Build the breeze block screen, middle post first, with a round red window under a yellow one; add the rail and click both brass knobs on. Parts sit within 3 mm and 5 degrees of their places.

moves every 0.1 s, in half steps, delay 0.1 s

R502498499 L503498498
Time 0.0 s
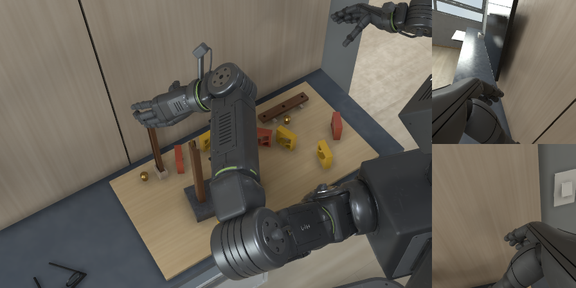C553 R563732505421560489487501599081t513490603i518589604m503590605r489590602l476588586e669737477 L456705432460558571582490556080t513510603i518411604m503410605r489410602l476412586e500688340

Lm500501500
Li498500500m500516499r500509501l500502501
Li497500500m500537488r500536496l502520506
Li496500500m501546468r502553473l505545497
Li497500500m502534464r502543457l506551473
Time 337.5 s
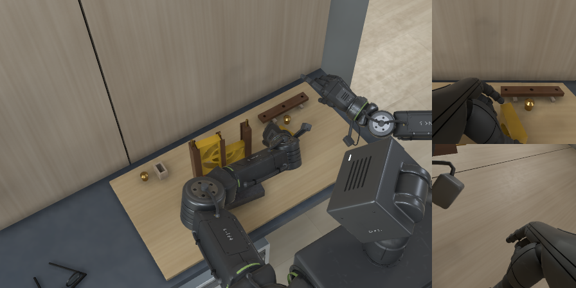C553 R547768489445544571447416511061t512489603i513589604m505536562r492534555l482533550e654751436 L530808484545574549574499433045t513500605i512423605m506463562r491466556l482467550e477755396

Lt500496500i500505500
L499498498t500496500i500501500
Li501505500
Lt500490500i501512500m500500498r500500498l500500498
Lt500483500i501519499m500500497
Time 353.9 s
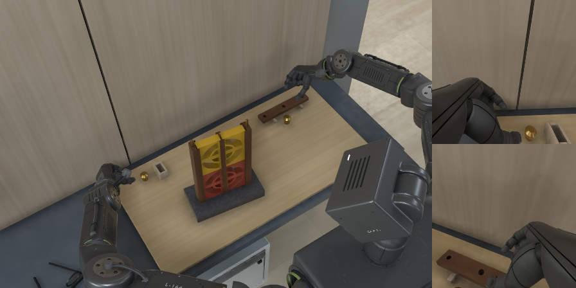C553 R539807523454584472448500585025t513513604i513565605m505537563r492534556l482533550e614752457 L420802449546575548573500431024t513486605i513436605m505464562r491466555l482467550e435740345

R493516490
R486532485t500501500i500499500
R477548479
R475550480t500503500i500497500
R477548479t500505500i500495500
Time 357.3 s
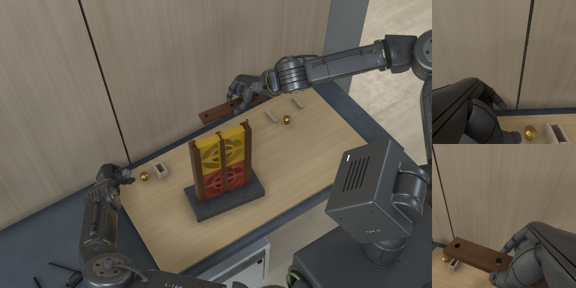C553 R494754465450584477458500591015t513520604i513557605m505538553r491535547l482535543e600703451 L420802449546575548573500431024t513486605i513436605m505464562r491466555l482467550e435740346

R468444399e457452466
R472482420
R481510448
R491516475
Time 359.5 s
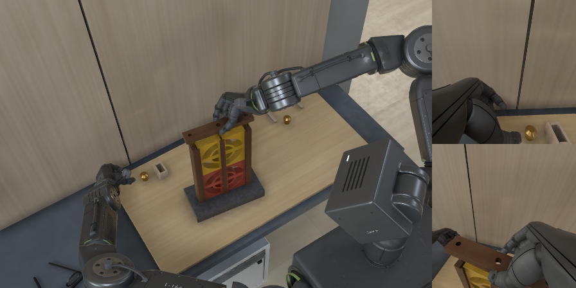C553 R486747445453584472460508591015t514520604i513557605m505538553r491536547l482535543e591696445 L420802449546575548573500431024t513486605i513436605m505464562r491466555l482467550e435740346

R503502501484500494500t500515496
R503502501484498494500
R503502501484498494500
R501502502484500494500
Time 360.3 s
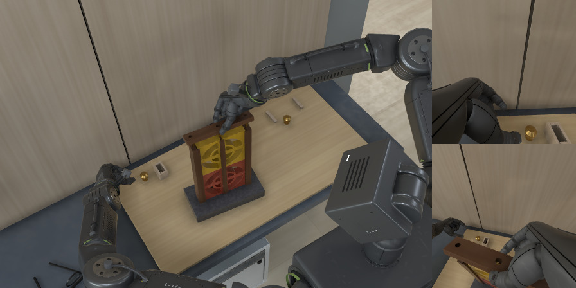C553 R486748445460580456461529587015t513520604i513557605m505538553r491536547l482535543e590700448 L420802449546575548573500431024t513486605i513436605m505464562r491466555l482467550e435740346

R503502501486500493500
R503504501487500494500
R502508499491500497500
R502514499
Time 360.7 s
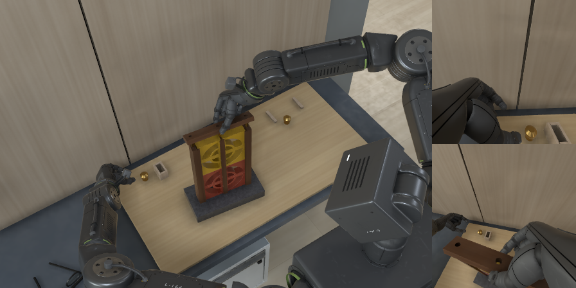C553 R486748445463578449462537585015t513520604i513557605m505538553r491536547l482535543e589702449 L420802449546575548573500431024t513486605i513436605m505464562r491466555l482467550e435740346

R502520499
R502524499
R503528498
R502532499
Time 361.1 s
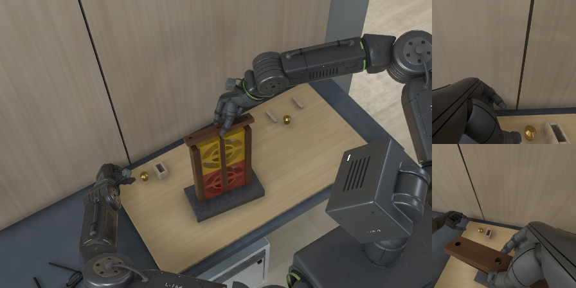C553 R487750445463577448462539584015t514519604i513556605m505538553r491536547l482535543e588703450 L420802449546575548573500431024t513486605i513436605m505464562r491466555l482467550e435740346

R501532497499500498500
hold
hold
R502528496
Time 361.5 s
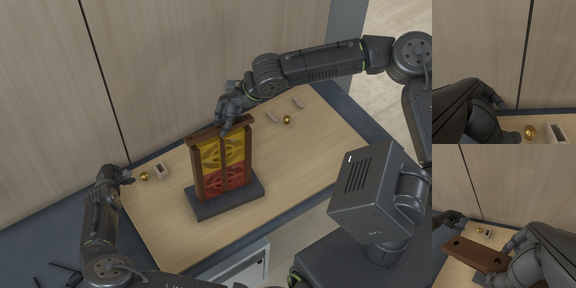C553 R487751446464578449461537584017t515517605i514554605m505538553r491535546l482535542e588704450 L420802449546575548573500431024t513486605i513436605m505464562r491466555l482467550e435740346

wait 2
R502516496
R503504498
R502496499494502502500
R503490501492502503500
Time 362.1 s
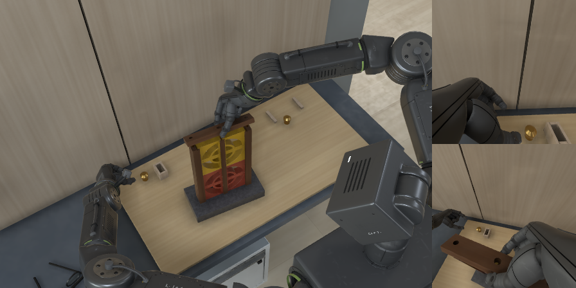C553 R487751446465578449462538584017t515516605i514553605m505538553r491536546l482535542e587704450 L420802449546575548573500431024t513486605i513436605m505464562r491466555l482467550e435740346

R502490499488502500500
R502494499485500495500
R501500497481500493500
R499504496480500491500
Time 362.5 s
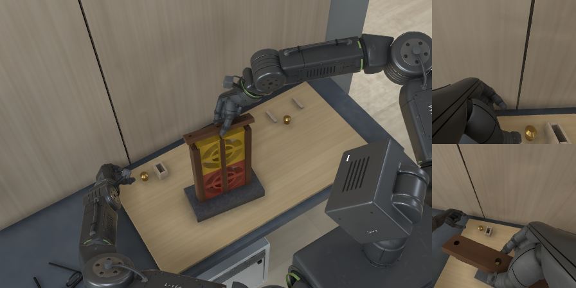C553 R486750446465576445463543582016t513518604i514555605m505538553r491536547l482535543e587705450 L420802449546575548573500431024t513486605i513436605m505464562r491466555l482467550e435740346

R499506496479498490500
R500506493480498491500
R500506493484498494500t503517496
hold
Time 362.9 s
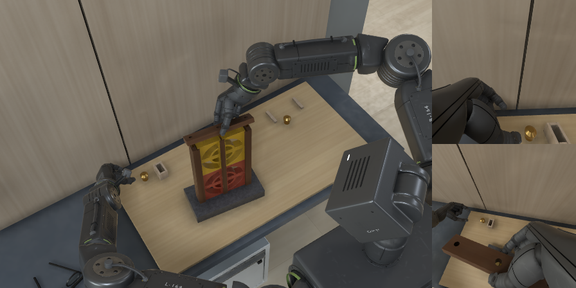C553 R486750445469572438465552578016t512518604i514555605m505538553r491536547l482535542e584708451 L420802449546575548573500431024t513486605i513436605m505464562r491466555l482467550e435740346

hold
hold
R502502492497502502500t504516496
R502502492496502505500
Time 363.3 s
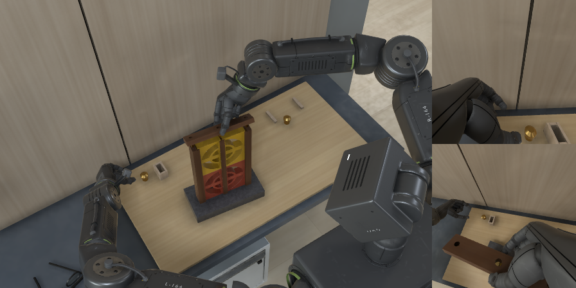C553 R486750445471570434466557575016t512518604i514556605m505538553r491536547l482535542e584708451 L420802449546575548573500431024t513486605i513436605m505464562r491466555l482467550e435740346

R502506492e506502501
R502514492
R502522492
R502528492
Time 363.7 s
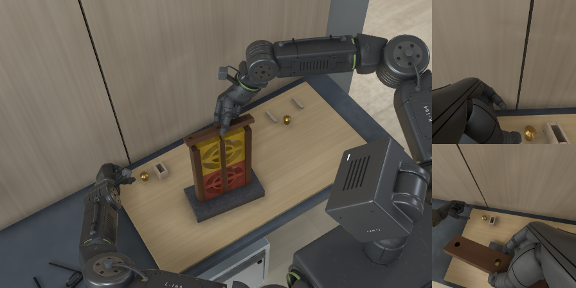C553 R486750445470569434465556575016t513518605i513556605m505538553r491536547l482535542e584708451 L420802449546575548573500431024t513486605i513436605m505464562r491466555l482467550e435740346

R502538492t501518496
R501546490
R501546490
hold
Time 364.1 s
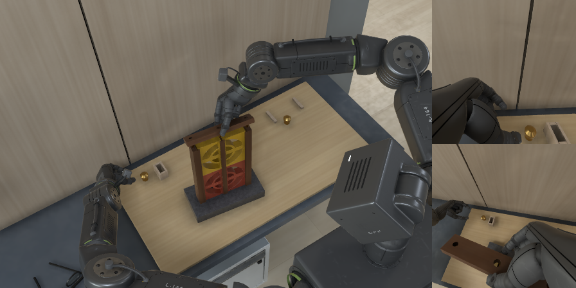C553 R486751446471570435465556575018t514515605i514553604m505538553r491536546l483534539e584708451 L421802449546575548573500431024t513486605i513436605m505464562r491466555l482467550e435740346

R501500502498500501500
hold
R500498500
hold
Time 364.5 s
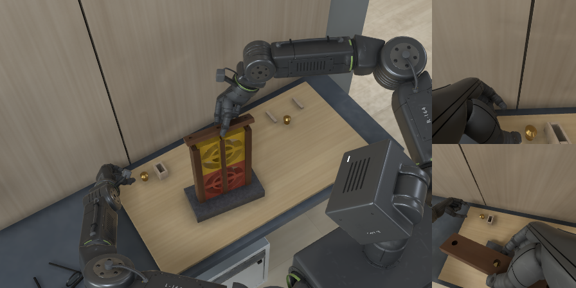C553 R486751446473571435465556575018t513515605i514552605m505538553r491536547l482534541e583708451 L420803449546575548573500431024t513486605i513436605m505464562r491466555l482467550e435740346

hold
R503500498506500506500
R504498495514500507500
R506496494519498507500
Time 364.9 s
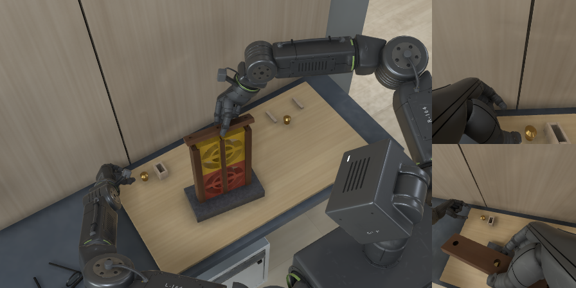C553 R486751446472571435465555576017t513516605i514553605m505538553r491536547l482535542e584708451 L420802449546575548573500431024t513486605i513436605m505464562r491466555l482467550e435740346

R507494493520498509500
R507496493520500509500t501517496i502487495
R507496496521500510500
R505498497519500511500e509478492
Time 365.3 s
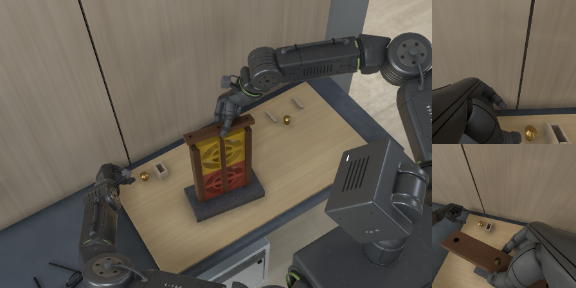C553 R487751445469577445462543582015t514518605i514553604m505538553r491536547l482535542e586706450 L420802449546575548573500431024t513486605i513436605m505464562r491466555l482467550e435740346

R505500497518500510500
R504500495518502510500
R504500495520502509500
R504500495521500510500
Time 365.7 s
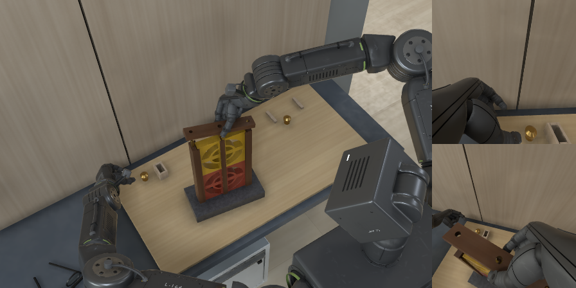C553 R487751445466581452460533585013t515520604i514552604m505538553r491536547l482535542e588702449 L420802449546575548573500431024t513486605i513436605m505464562r491466555l482467550e435740346

R505500497518500510500
R505500497519500511500
R505500497519500511500
R505500497521500510500
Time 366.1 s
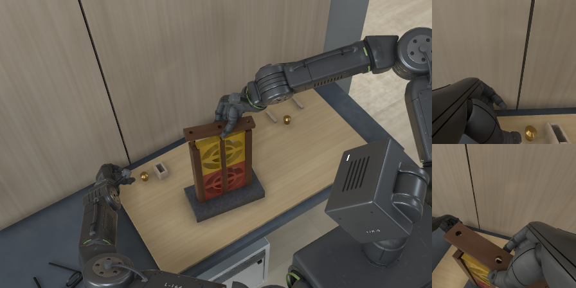C553 R487751445462584462458521588013t515520604i514552604m505538553r491536547l482535542e589699447 L420802449546575548573500431024t513486605i513436605m505464562r491466555l482467550e435740346

R505502497518500510500
hold
hold
hold
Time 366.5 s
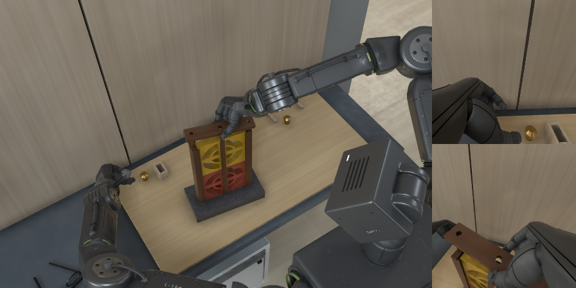C553 R487751445458586471457509590013t515520604i514552604m505538553r491536547l482535542e590697446 L420802449546575548573500431024t513486605i513436605m505464562r491466555l482467550e435740346

R504500499501502502500
hold
hold
hold
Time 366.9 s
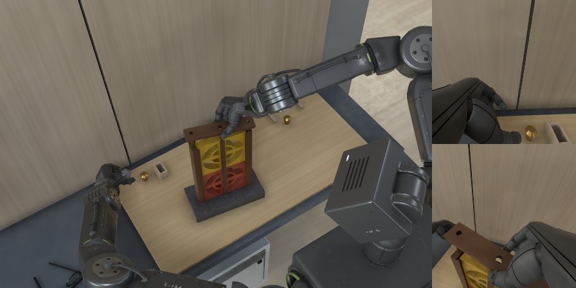C553 R487751445458586472458509590013t515520604i514552604m505538553r491536547l482535542e590696446 L420802449546575548573500431024t513486605i513436605m505464562r491466555l482467550e435740346

R503500498496498501500
R503500498493496497500
R503502498492494495500
R503502498492494495500t498514497i501488497
R503502498491494494500
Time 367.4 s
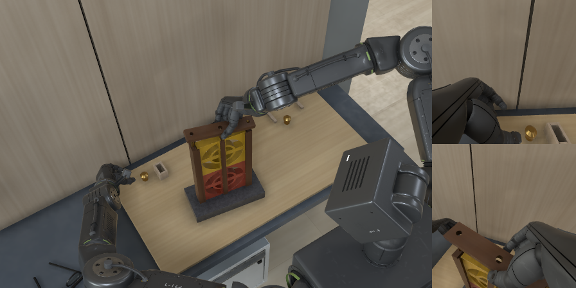C553 R487751445460586469456512589013t515520604i514552604m505538553r491536547l482535542e590697446 L420802449546575548573500431024t513486605i513436605m505464562r491466555l482467550e435740346

R503504498490494492500
hold
Ri502488496
hold
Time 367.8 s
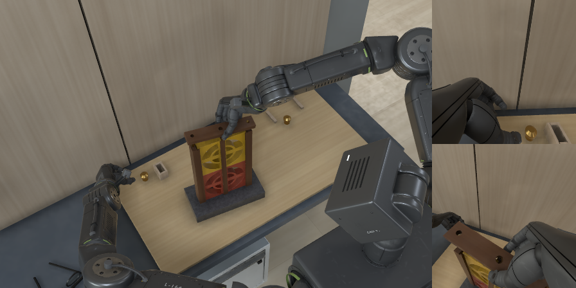C553 R487752444465586463454518587012t514521605i513552604m505538552r491536547l482535542e589699447 L420802449546575548573500431024t513486605i513436605m505464562r491466555l482467550e435740346

hold
R503500501502500496500t499510498i502491497
R503502501503500493500t500504499i501497499e486492493
R500502500503500491500t500499500i500501500
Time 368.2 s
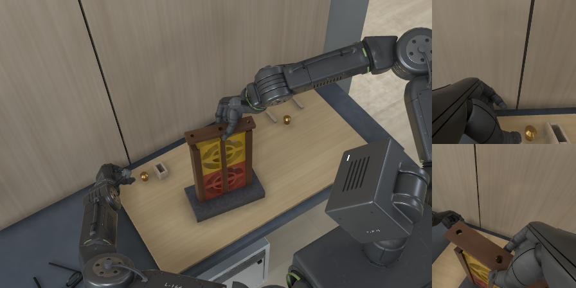C553 R487752444466587463454519587012t514520605i513551604m505538552r491536547l482535542e589699447 L420802449546575548573500431024t513486605i513436605m505464562r491466555l482467550e435740346

R500502500503500491500t500499500i499502500
R502502499505500492500
R502502499503500493500
R503500501502500496500
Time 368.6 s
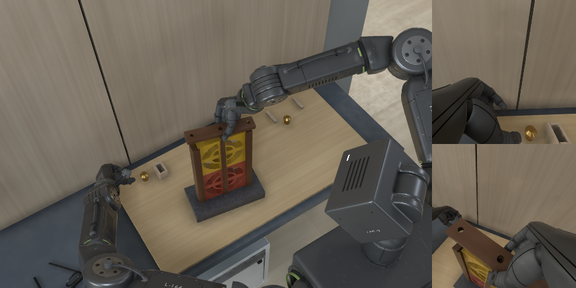C553 R487753445472589465455519587014t514519605i513554604m505538553r491536547l482535542e586697446 L420802449546575548573500431024t513486605i513436605m505464562r491466555l482467550e435740346

hold
hold
R503498498
hold
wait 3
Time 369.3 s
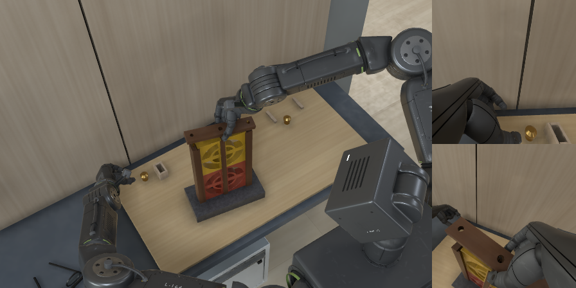C553 R487753445473590466455519587014t514519605i513554604m505538553r491536547l482535542e585697445 L420802449546575548573500431024t513486605i513436605m505464562r491466555l482467550e435740346

hold
R503498498
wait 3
R503500498
R504500495
hold
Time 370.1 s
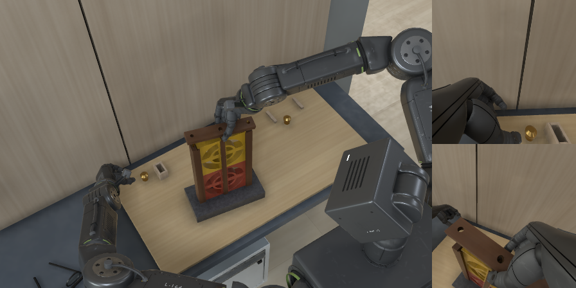C553 R487753444473590466455519587014t514519605i513554604m505538553r491536547l482535542e585697445 L420802449546575548573500431024t513486605i513436605m505464562r491466555l482467550e435740346

R504498495
hold
Ri500499500
hold
hold
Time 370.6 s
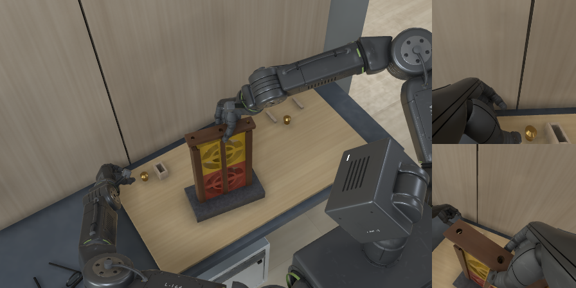C553 R487753444473590466455519587015t514519605i513554604m505538553r491536547l482535542e585697445 L420802449546575548573500431024t513486605i513436605m505464562r491466555l482467550e435740346

R504500499
Rt500498500i500502500
R503502501i500503500
R501502502
hold
R502502503
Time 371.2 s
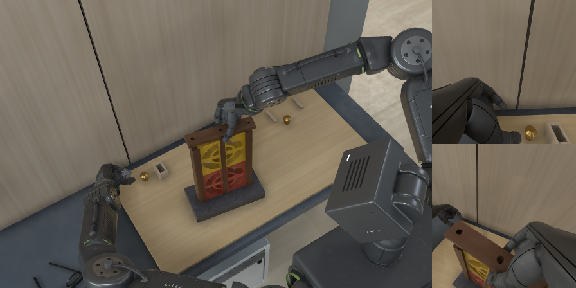C553 R487753444473590466455519587017t514517605i513555604m505538553r491536547l482535542e585697445 L420802449546575548573500431024t513486605i513436605m505464562r491466555l482467550e435740346

Ri500503501
hold
hold
Rt500498500i500507501m500500501r500500501l500500501
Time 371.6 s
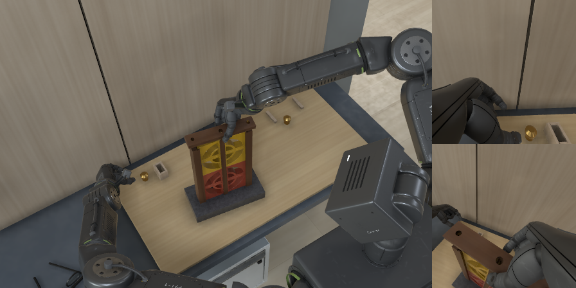C553 R487753444473590466455519587017t514517605i513555604m505538553r491536547l482535542e585697446 L420802449546575548573500431024t513486605i513436605m505464562r491466555l482467550e435740346

R502502499t499499500i499509501m500499505l500499502
Ri499511502m500500505r500498505l501498503
Ri499511502m500500505r500499503l501499504
Rt499499500i499513501m500500505r500499505
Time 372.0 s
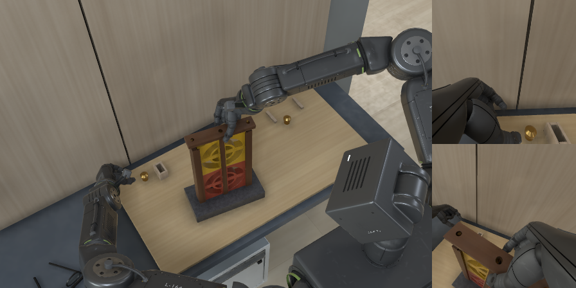C553 R487753444473590466455519587019t513516605i513557604m505537557r491535549l482534544e585697445 L420802449546575548573500431024t513486605i513436605m505464562r491466555l482467550e435740346

Ri499514501m500499503r500499504l500500502
R501506502i499515501m500500503
Ri499515501l500500501
Ri499516500r500500501l500500501
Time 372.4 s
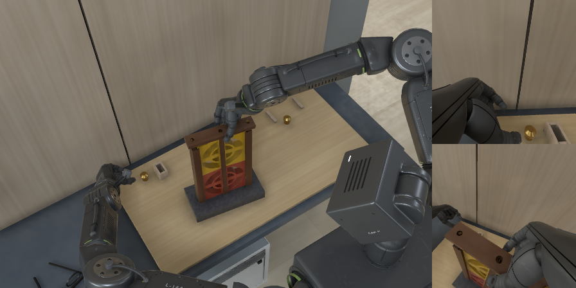C553 R488753444472590466455519587020t513515605i513559605m505536561r492534554l482533548e585697445 L420802449546575548573500431024t513486605i513436605m505464562r491466555l482467550e435740346

Ri499517500l500500501
Ri499517500l500500501
Ri498518500l500500501
Rt500499500i498519500
R499510503i498520500l501500501
Rt500498500i499520500
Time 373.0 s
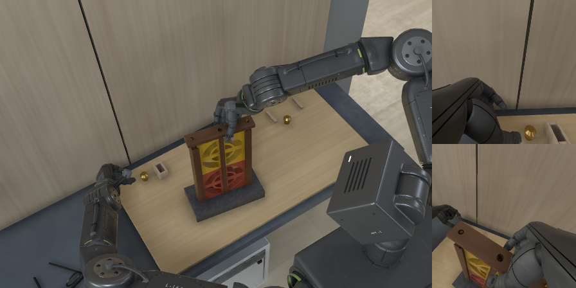C553 R488752444472590466455519587022t513515605i513562605m505537562r492534555l482533549e585697445 L420802449546575548573500431024t513486605i513436605m505464562r491466555l482467550e435740346

R501514502t500497500i499522499
Ri499523498
hold
Ri498523498
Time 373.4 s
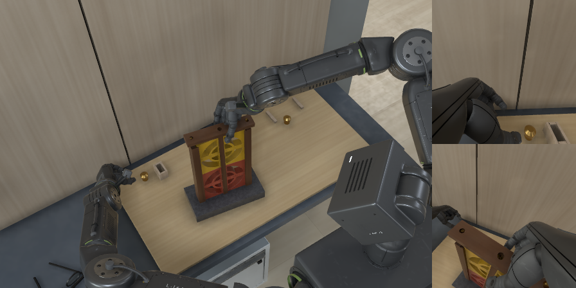C553 R488752444472590467455518587026t512512605i513564605m505537562r492534555l482533550e586697445 L421802449546575548573500431024t513486605i513436605m505464562r491466555l482467550e435740346

R498516504
Ri498522498
Ri498522498
Ri498523498
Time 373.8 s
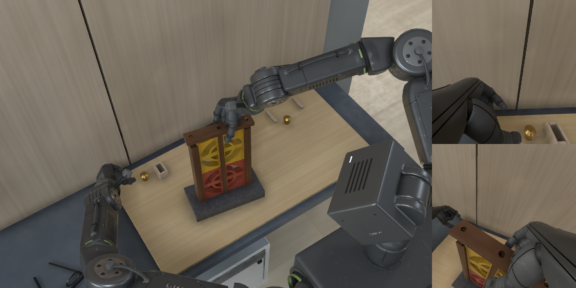C553 R488752444472590467455518587027t512512605i513566605m505537562r492534556l482533550e585697445 L421802449546575548573500431024t513486605i513436605m505464562r491466555l482467550e435740346

hold
R500516500
R502516496
R503514493
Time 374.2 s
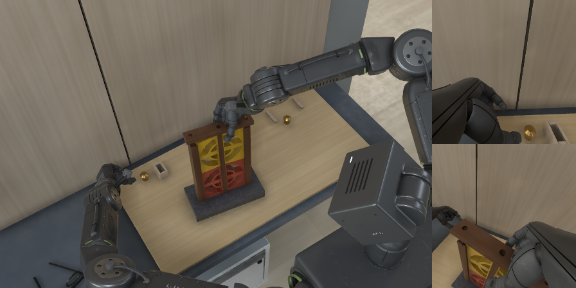C553 R488752444472590467455517587029t512512605i513568605m505537562r492534556l482533550e585697445 L421802449546575548573500431024t513486605i513436605m505464562r491466555l482467550e435740346

R503512493i498520497
R503508493
R501506494
R502504496i498516498
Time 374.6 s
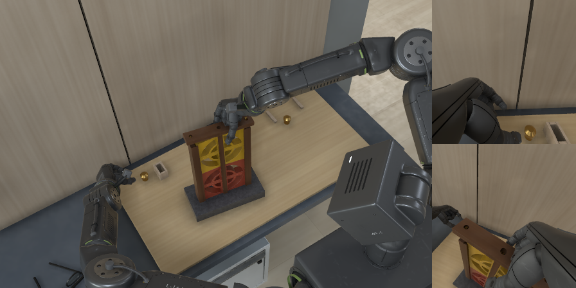C553 R488752443472590467455518587030t512511605i513570605m505537562r492534556l482533550e586697445 L421802449546575548573500431024t513486605i513436605m505464562r491466555l482467550e435740346

R502502499i498514498
Ri499513499
Ri499511499
hold
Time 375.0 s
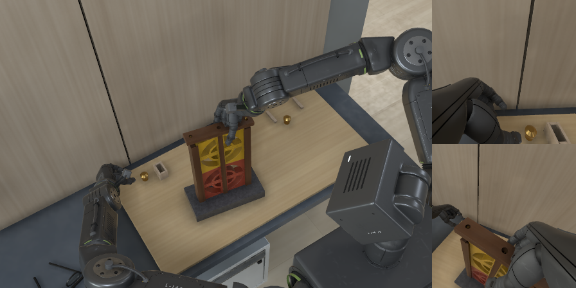C553 R488752442472590466455519587031t512511605i511573605m505537562r492534556l482533550e586696445 L420802449546575548573500431024t513486605i513436605m505464562r491466555l482467550e435740346

Ri500510499
Ri500509499
Ri500509499
Ri500509500
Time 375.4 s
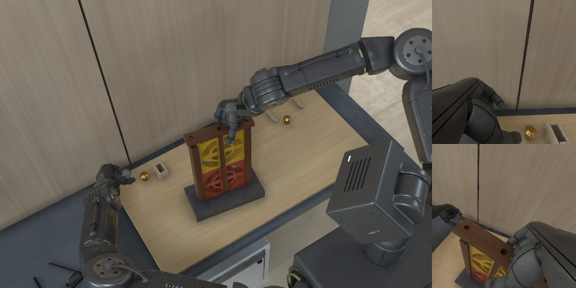C553 R488752442473590466455519587030t512511605i512570605m505537562r492534556l482533550e586696445 L420802449546575548573500431024t513486605i513436605m505464562r491466555l482467550e435740346

Ri500508500
hold
R501500502i500509499
R499498503i501510499
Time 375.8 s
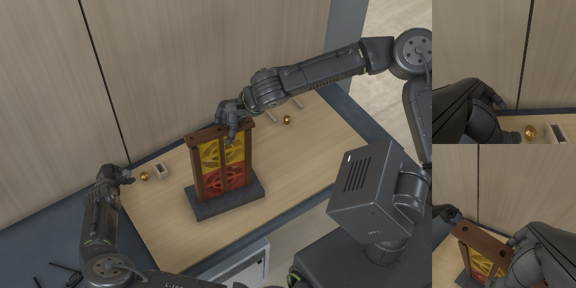C553 R488752442473590466455519587029t512511605i512568606m505537562r492534556l482533550e586696445 L420802449546575548573500431024t513486605i513436605m505464562r491466555l482467550e435740346

R501496504i501510499
hold
Ri500496500
Ri500491501
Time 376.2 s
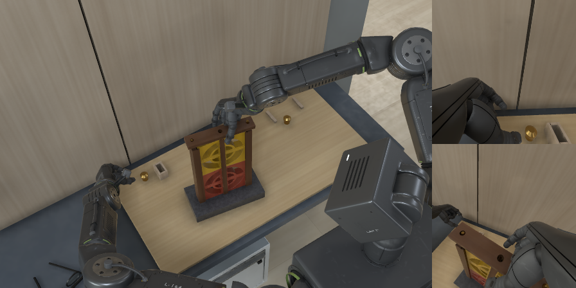C553 R488752443473590466455519587033t512511605i513577605m505537562r492534556l482533550e586697445 L420803449546575548573500431024t513486605i513436605m505464562r491466555l482467550e435740346

hold
Ri500495500
hold
hold
hold
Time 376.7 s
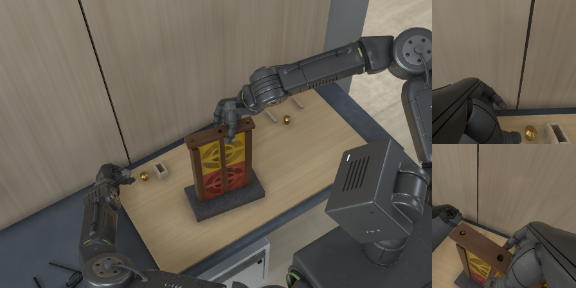C553 R488752443473590466455519587028t512511605i513567605m505537562r492534556l482533550e586696445 L420802449546575548573500431024t513486605i513436605m505464562r491466555l482467550e435740346

R503502501
R503506501
R503508501
R503506501
R501506502
